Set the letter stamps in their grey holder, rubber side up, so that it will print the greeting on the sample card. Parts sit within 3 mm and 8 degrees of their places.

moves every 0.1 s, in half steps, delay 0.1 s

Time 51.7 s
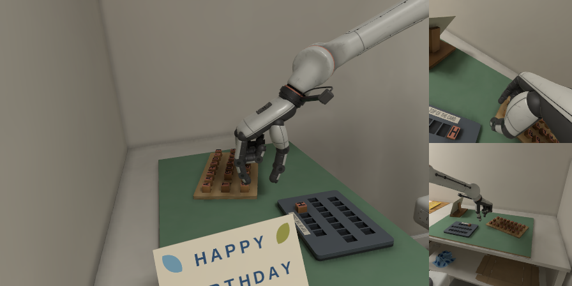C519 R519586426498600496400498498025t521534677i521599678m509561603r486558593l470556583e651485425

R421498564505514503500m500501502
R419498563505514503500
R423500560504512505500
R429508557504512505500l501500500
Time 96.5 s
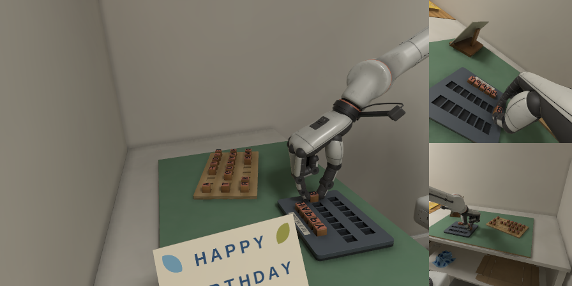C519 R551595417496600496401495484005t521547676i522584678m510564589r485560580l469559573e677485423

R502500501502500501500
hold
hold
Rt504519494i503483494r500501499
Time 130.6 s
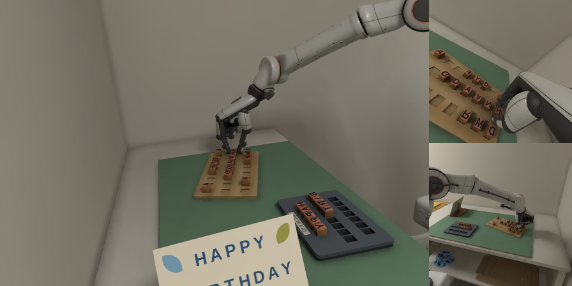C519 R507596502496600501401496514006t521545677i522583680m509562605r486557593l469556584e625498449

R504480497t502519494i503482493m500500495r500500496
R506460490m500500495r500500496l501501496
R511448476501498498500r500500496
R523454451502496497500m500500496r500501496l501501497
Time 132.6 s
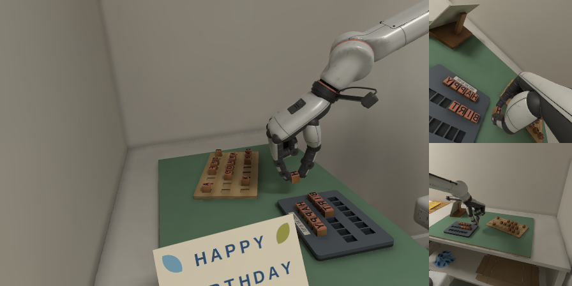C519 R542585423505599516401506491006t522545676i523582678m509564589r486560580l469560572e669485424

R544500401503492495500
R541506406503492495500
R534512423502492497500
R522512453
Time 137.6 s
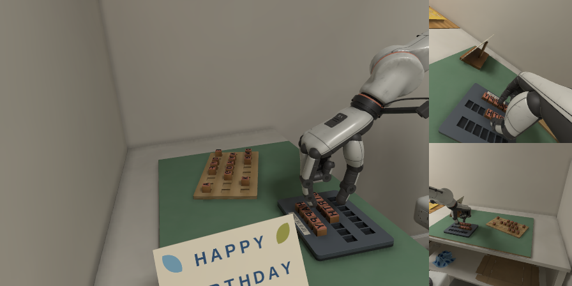C519 R552588401495600496401495488025t521534676i522599678m509562602r486558587l469556581e681486426

R433492588503512499500m499501502r500500503l500499502
R433500591502512501500r500500503
R435500592503512502500r500500503
R435500592503512502500r500499502l501500500
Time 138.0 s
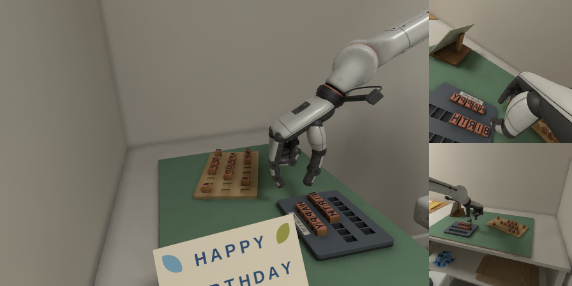C519 R540586417496600497400496494025t521534676i522599678m509562605r486558591l469555584e669485423

R434500589503512502500
R434500589504512500500r500499501
R434500589504512500500
R436500590503512502500
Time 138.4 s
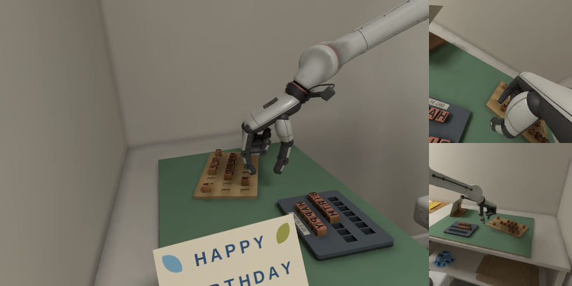C519 R524586439497600498400497503025t521534676i522599678m508562605r486557593l470555585e654485426

R436500590503512502500
R441506582503510502500
R448514569503510502500
R466516545
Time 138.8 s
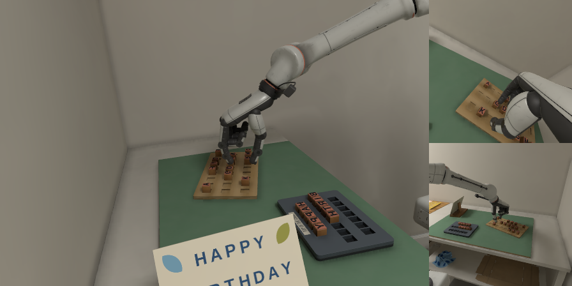C519 R510586458498600499401498511025t521534676i522599678m508562605r486557594l470555585e639488431

R484512521
R496506507503502504500
hold
hold
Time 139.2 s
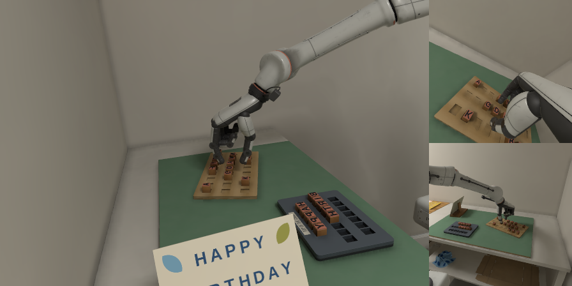C519 R505589465497600500401497514025t521534676i522599678m508562605r486557594l470555585e633491434

hold
hold
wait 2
R504496497
hold
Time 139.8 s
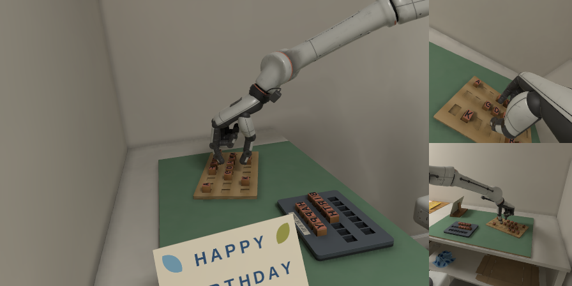C519 R505589465496600500401496514025t521534676i522599678m508562605r486557594l470555585e633491434

hold
hold
R494510503t500502500i499496500
R486520508t500505500i499494500
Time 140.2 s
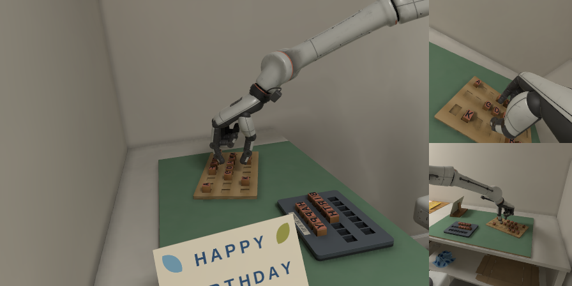C519 R506589464496600500401496514025t521534676i522599678m508562605r486557594l470555585e634490434

R488526509
R494522506t500504500i500493499
R498518503t500504500i501493499
R500510500i501494500
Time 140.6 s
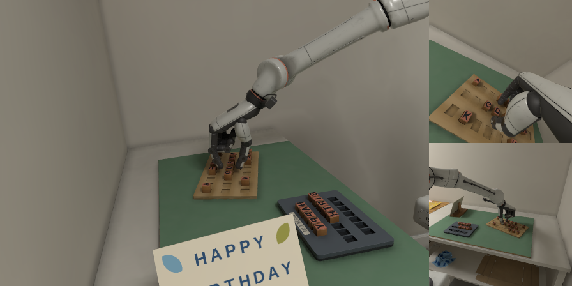C519 R503594466497600500401497514017t521539676i521593678m509562605r486557594l470555585e629492435

R501504498t500504500i501496500
Rt500504500i501496500
Rt500504500i501495500
R502498501t500504500
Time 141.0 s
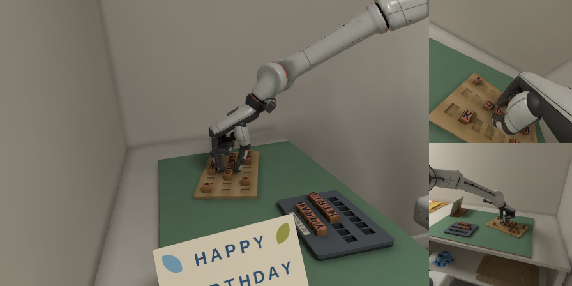C519 R503596466497600500401497514010t522543677i523587678m508562606r486557594l470555585e629493436

Rt500504500i500499500
Rt500506498i499495498m500500499r500500499l500500499
R503490499t501512496i501488495m501499495r500500496l500501497
R504480497500502500500t501517494i502481493l501501496
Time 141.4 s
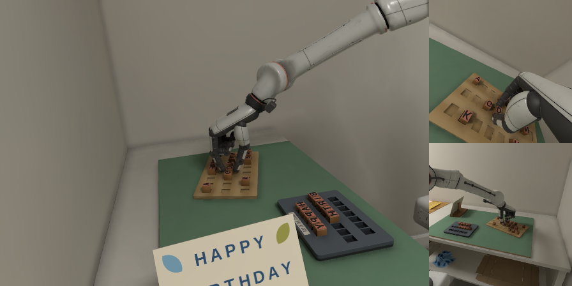C519 R503596466496600500401496514006t521546677i523585678m508562606r486557594l470555585e629493436

R508462490500510500500i503483494m500500495r500500496l501501496
R514450483498518499500t502517495m500500495r500500496l501501496
R521458475498526499500t502517495r500500496
R525476468498532499500m500500496r500501496l501501497
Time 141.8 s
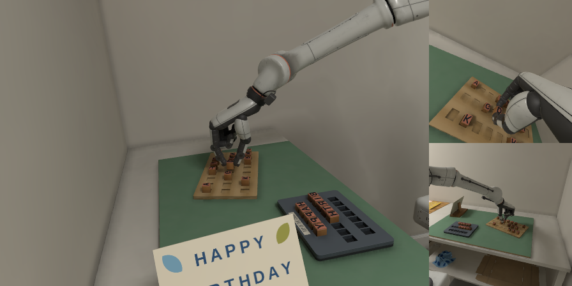C519 R504589464497600500402497521004t521547676i523583677m509562600r486557588l470556580e633491433

R525488463497536498500m500500496r500501496l500501497
R527490464497536498500
R528492463497540498500m500500496r499501496l500501497
R532496458497544498500m500500496l500501497
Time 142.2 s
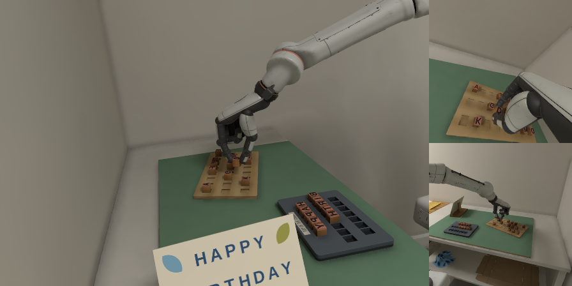C519 R508586458496600498410497543004t521547676i523583677m509562595r486558584l470558576e639488429

R535500453497548498500
R536498451497550498500m500501497r500502498l500501498
R544500442497562498500
R554502427494578499500
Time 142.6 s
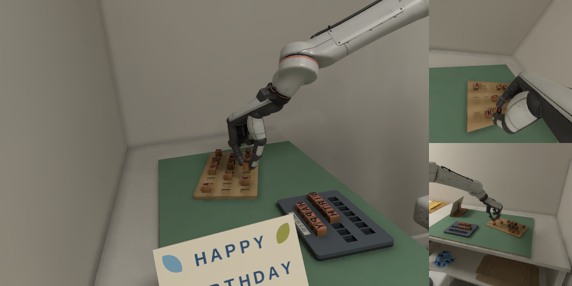C519 R516585448495600496432499573005t521547676i523583677m509563591r486559581l469559573e643487425

R563502416493588501500
R566502413493592501500
R565502412494592499500
R567502409493594501500
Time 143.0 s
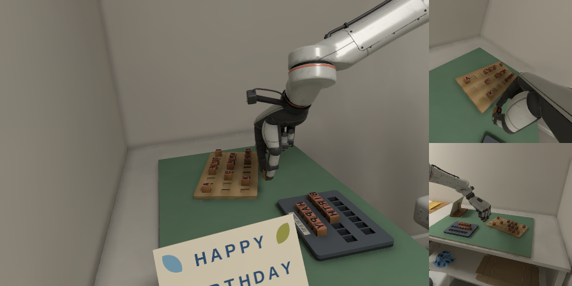C519 R528585431489599496489502599005t521547676i523583677m509563589r486560580l469559572e640488419

R567504409495592502500
R569504408495594502500
R566504411496592503500
R565504408496594503500
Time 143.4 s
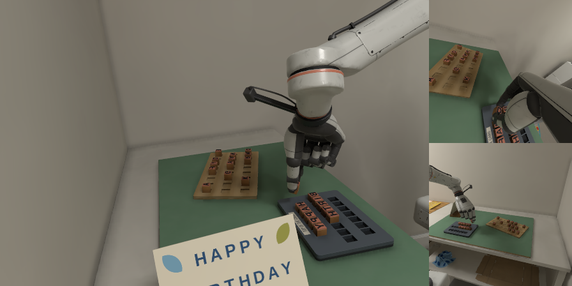C519 R541585412483598504555507583005t521547676i523583677m509563589r486560580l469559572e632491412

R562506413498590503500
R557510422499580502500
R542512445497558501500
R524512470497532498500
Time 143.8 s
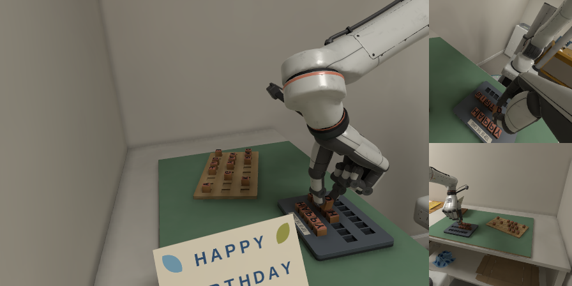C519 R554586394484597516594510533005t521547676i523583677m509563589r486560580l469559572e626495407

R510506490495512497500
R504502497
hold
hold
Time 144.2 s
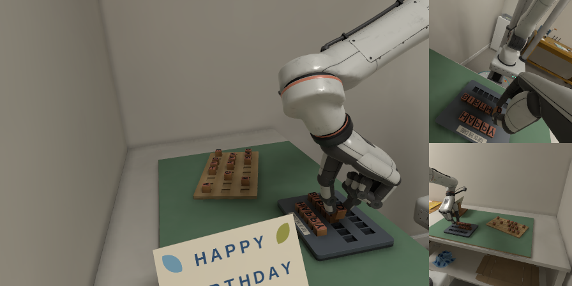C519 R557588390487597518598510518005t521547676i523583677m509563589r486560580l469559572e625495407

hold
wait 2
R503500504
hold
hold
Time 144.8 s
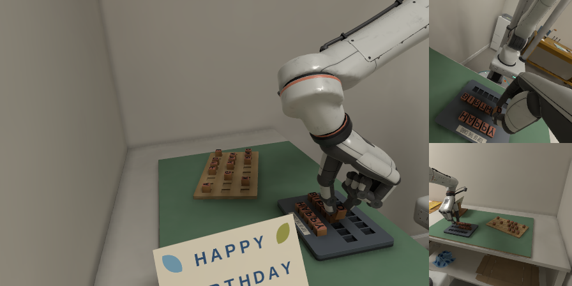C519 R557588390487598517598510518005t521547676i523583677m509563589r486560580l469559572e625495407

hold
R502500505499504502500
R501504507499506502500
R501512507499504502500
R503516504
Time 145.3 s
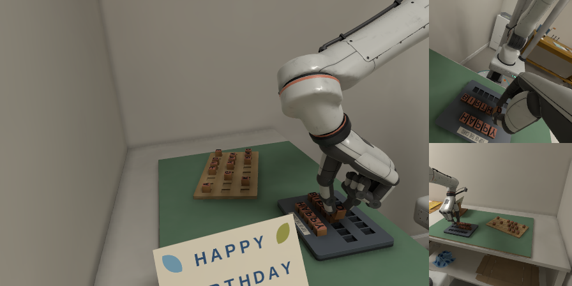C519 R557588391487598517598511516005t521547676i523583677m509563589r486560580l469559572e625495408

R503516504
R502514501
R502512501
R502508501
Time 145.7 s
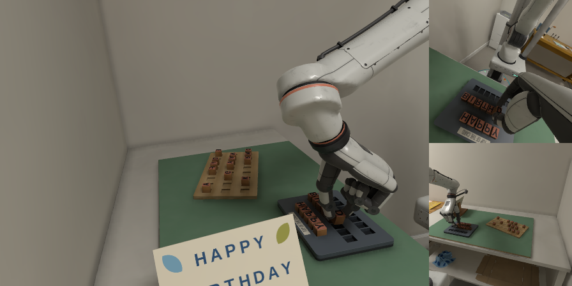C519 R557592391487598517598511515005t521547676i523583677m509563589r486560580l469559572e625495407

R507504499
R510502499498500499500
R503502502488500489500
R495504509478500478500
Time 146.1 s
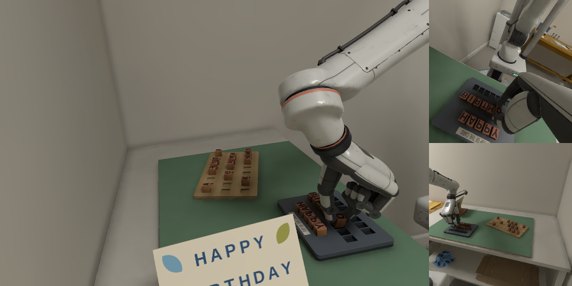C519 R558594391486598517598511516005t522547676i523583677m509563589r486560580l469559572e625495407

R491506516471500475500
R492508518471500477500
R495508513484500487500
hold
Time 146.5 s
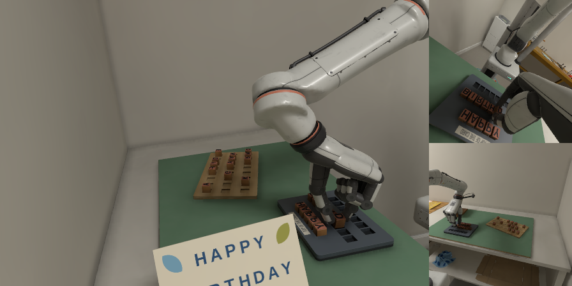C519 R557594392502600498599498515005t521546676i523583677m509563589r486560580l469559572e618499410

hold
hold
R502496501
R502490501
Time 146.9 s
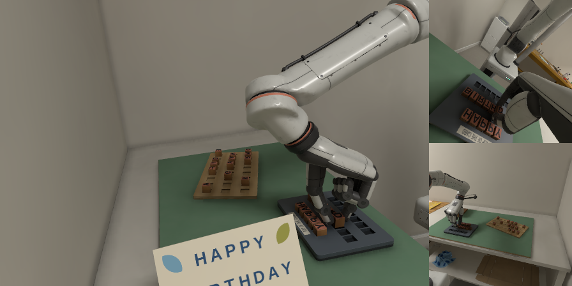C519 R556595392504600496599497515005t521547676i523583677m509563589r486560580l469559572e617499411

R502482501
R502478501502500501500
R502480501503500502500
R503482499505500503500
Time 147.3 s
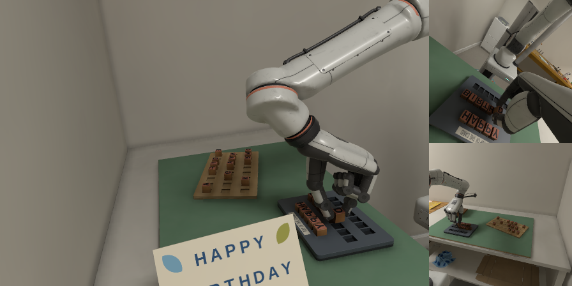C519 R556591392503600497599497515005t521547676i523583677m509563589r486560580l469559572e617499411

R505482496512500511500
R506484494518500517500
R508488493522500519500
R507496492520500518500
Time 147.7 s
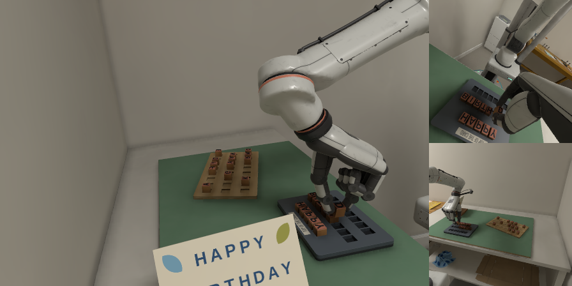C519 R557588392495600507599504515005t521547676i523583677m509563589r486560580l469559572e622497410

R506498494514500512500
R504498500508500507500
hold
hold
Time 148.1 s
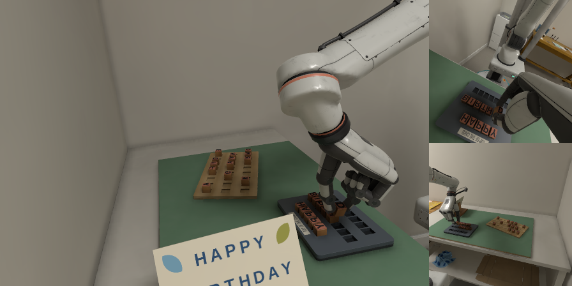C519 R557588391487598517598510516005t521547676i523583677m509563589r486560580l469559572e626495408

hold
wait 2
R502498501498500499500
R503498504497500498500
R507498508490502494500
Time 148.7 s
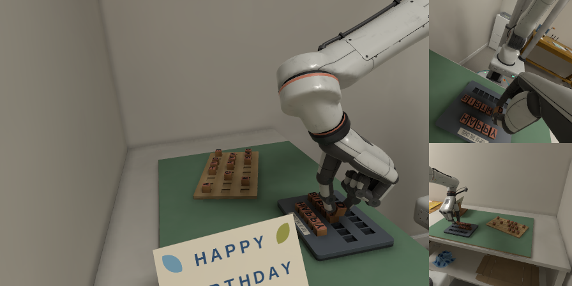C519 R557588391487598517598510516005t521547676i523583677m509563589r486560580l469559572e626495408

R510498510483502489500
R512498511481500485500
R514502512479500484500
R512512511481502485500
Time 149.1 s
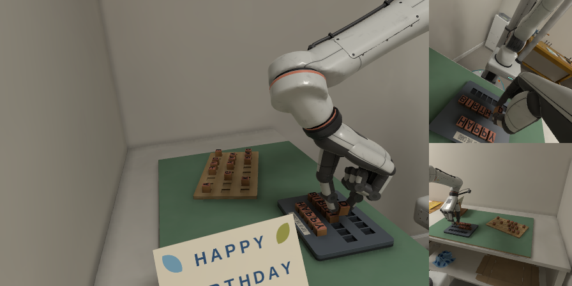C519 R559588392494600506599505514005t521547676i523583677m509563589r486560580l469559572e625495410

R510518510484502487500
R507518508
R504514505497500498500
R502512501
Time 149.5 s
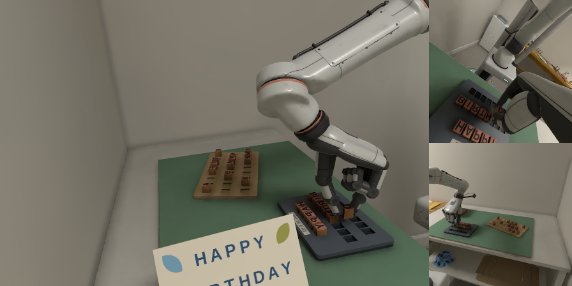C519 R561591394503600495599497513005t521547676i523583677m509563589r486560580l469559572e622496412

R502512501
R502512501
R501508503
R501506503t504518495i502485495m500501500r499501499
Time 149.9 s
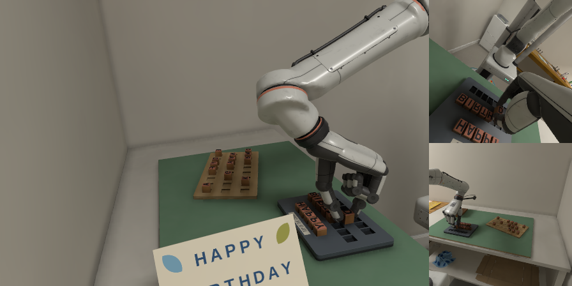C519 R562594393503600494599497513005t520547676i523583677m509563589r486560580l469559572e621496412

R502502501500500500500
hold
hold
hold
